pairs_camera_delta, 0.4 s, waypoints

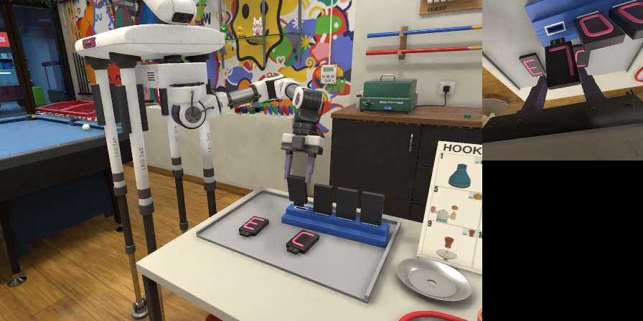R 162 48 879, -15 99 -2, 84 12 -52, 53. Base. Camera 477, -4 -95 -30

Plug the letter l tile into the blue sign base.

position x=+23 y=-11 z=+32 rotation rx=-10.8 ry=-2.6 rz=+6.4 grip=-11 | base forward=+0 left=+0 turn_left=+0.0
